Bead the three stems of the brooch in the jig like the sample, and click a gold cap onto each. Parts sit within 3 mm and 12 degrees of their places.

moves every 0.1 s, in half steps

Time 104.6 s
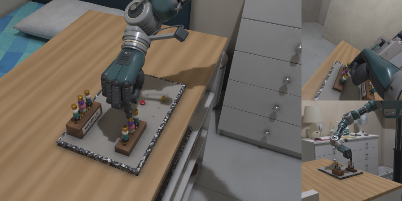C543 R487621366497593463459465416000t521544581i517549625m506543574r490540567l477539560e564543410

R505496497i500499500
R505492497i500500501
R504488498i500499500
R501484497i500497499
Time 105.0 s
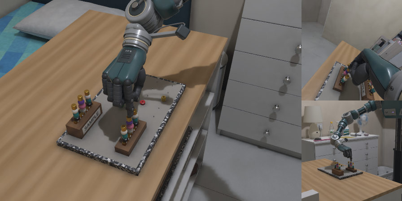C543 R488619366497593463459465416000t521544581i517548625m506543574r490540567l477539560e565541412

R501480497i500499500
hold
hold
hold
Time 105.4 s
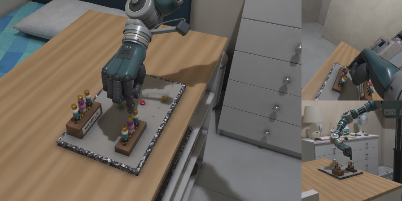C543 R488617366497593463459466416000t521544581i517547624m506543574r490540567l477539560e566540413

R500498496
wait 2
R504494504
R506490513
R510490524
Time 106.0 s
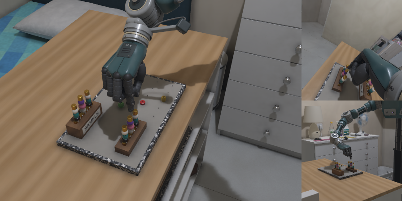C543 R488616367497593463459465416000t521544581i517547624m506543574r490540567l477539560e566539414

R512498528
R510516524
R508530512
R503528501
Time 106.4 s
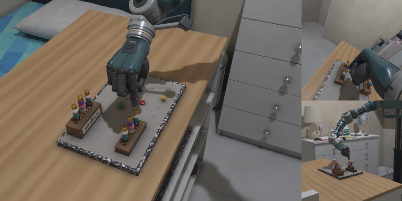C543 R490619372497593463459465416000t521544581i517547624m506543574r490540567l477539560e568541414

R501516497
R501512497
R504516498
R503522496
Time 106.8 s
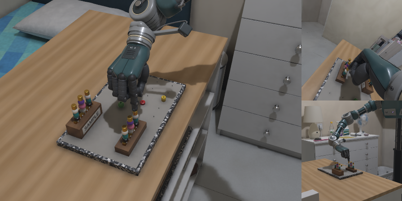C543 R490622372497593463459465416000t521544581i517547624m506543574r490540567l477539560e567543412

R503530496
R505534497i500501500
R505538497i500502501
hold
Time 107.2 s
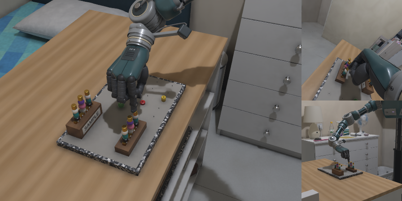C543 R489622372496592462459464416000t521544580i517547624m506543574r490540567l477539560e565544410

Ri499503501
Ri499502501
hold
hold
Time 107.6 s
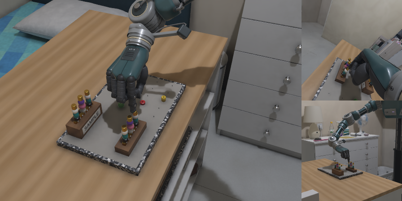C543 R489622372496592462459464416000t521544581i517548625m506543574r490540567l477539560e565544409

hold
Ri500499500
hold
Ri500501500
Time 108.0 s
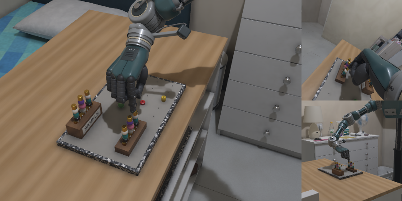C543 R489622372496592462459464416000t521544581i517547624m506543574r490540567l477539560e565544409

hold
hold
Ri499503501
R511528499
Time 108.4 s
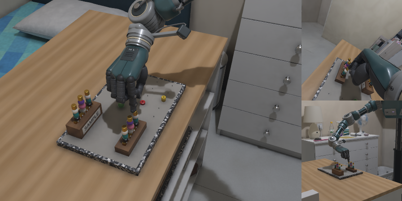C543 R489622372497592462459464416000t521544580i517546624m506543574r490540567l477539560e565544409

R511516499
R511508499i499503501
R509502496
R509500496i500501500
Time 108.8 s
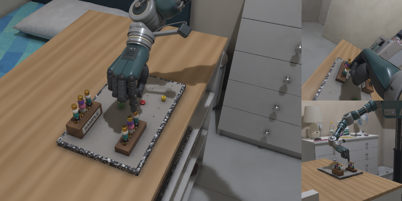C543 R490622372497593463459465416000t521544580i517550625m506543574r490540567l477539560e566543411

R506498495
R504494496
R504492496i499503501
R503486496
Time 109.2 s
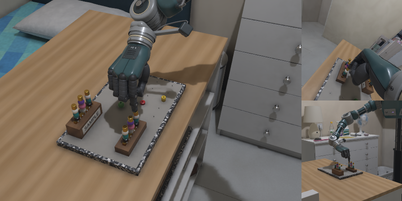C543 R490621372497593463459465416000t521544580i517551625m506543574r490540567l477539560e567542413

R502482499i500497499
R501482497
hold
R503496496i500499500
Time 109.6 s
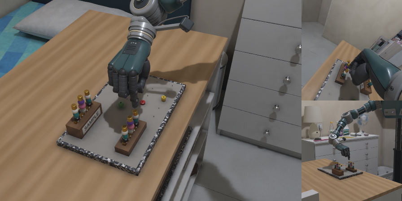C543 R490618372497593463459466416000t521544580i517548624m506543574r490540567l477539560e568540414

Ri500499500
R501498497
R501500497
R501508497
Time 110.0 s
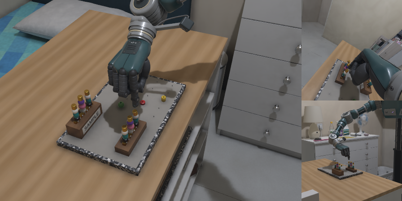C543 R490618372497593463459465416000t521544580i517548624m506543574r490540567l477539560e568540414

R503516496
R503516496
R502510499
R502506499
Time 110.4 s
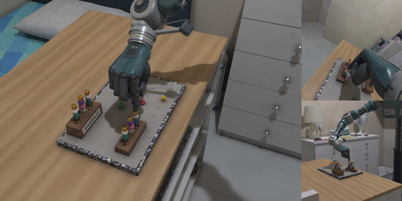C543 R491621372497593463459465416000t521544580i517548624m506543574r490540567l477539560e568542413

R503506496
R501506497
R501508497i500501500
hold
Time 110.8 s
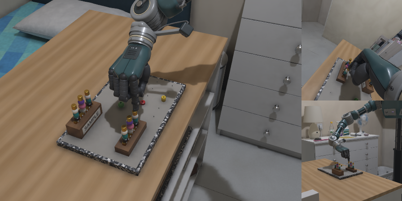C543 R490622372497593463459465416000t521544580i517547624m506543574r490540567l477539560e567543412

R503510496
hold
Ri500501500
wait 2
R503500496
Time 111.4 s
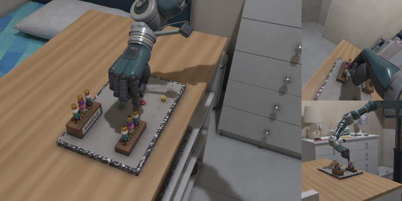C543 R490622372497593463459465416000t521544580i518546624m506543574r490540567l477539560e567543412

R504486498
R510462506i499502501
R519438520i499501501
R538432541i500502501
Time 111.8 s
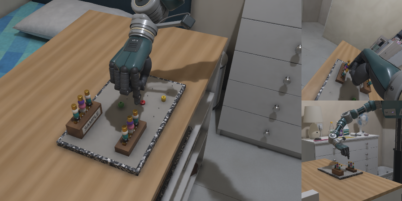C543 R492616374497593463459466416000t521544580i517547624m506543574r490540567l477539560e570538417

R555440562
R564452575e559458547
R563462576
R553472561
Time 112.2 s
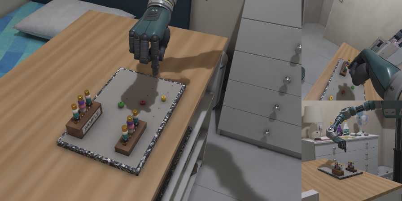C543 R503605388497593463459466416000t521544580i518548625m506543574r490540567l477539560e583530427

R539482543
R521490521
hold
R501498497
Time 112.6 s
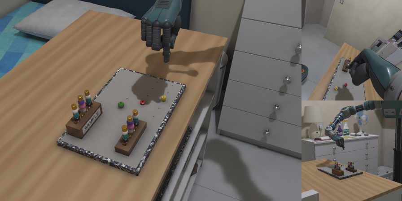C543 R509603394497593463459465416000t521544580i518548625m506543574r490540567l477539560e588528429

hold
hold
Rt500500502i499503501m500500501
Rt499498518i498517504m499501512r500499504l501499501
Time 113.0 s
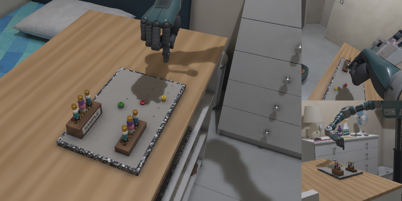C543 R509603394497593463459465416000t521544582i517550625m506543575r490540567l477539560e587528429

Rt496481538i500538504m498512532r500501524l501497514
Rt495458540i502547500m498541546r498527550l499510539
Rt495448523i504538496m499554537r498555549l494543546
Rt498464505i504522495m500544516r498563527l493565526
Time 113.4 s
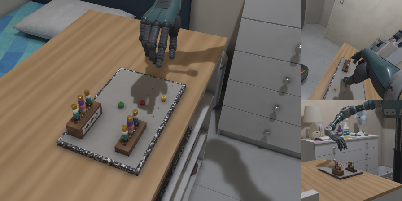C543 R509603394497593463459465416079t516499625i519598627m504588626r487577622l475563607e587528429

Rt499482498m500523501l496553503
Rt500493498m500512499r500516498l500523495
Rr500506499l501507497
Rl500504498
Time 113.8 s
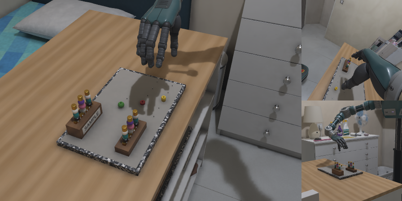C543 R509603394497593463459465416096t515488623i521601626m504606625r487606622l472602604e587528429

Rt500499500
hold
hold
hold
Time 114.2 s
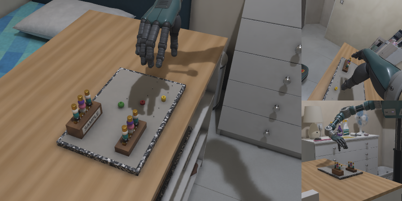C543 R509603394497593463459465416096t515488623i521601626m504606625r487607622l472605602e587528429

hold
hold
hold
hold
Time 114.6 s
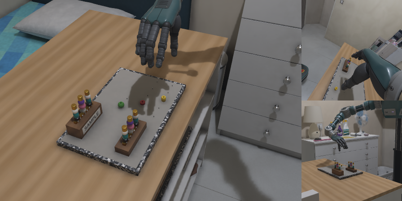C543 R509603394497593463459465416096t515488623i521601626m504606625r487607622l472605602e587528429

hold
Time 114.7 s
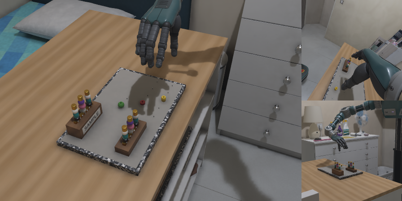C543 R509603394497593463459465416096t515488623i521601626m504606625r487607622l472605602e587528429

hold
hold
hold
hold
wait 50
done
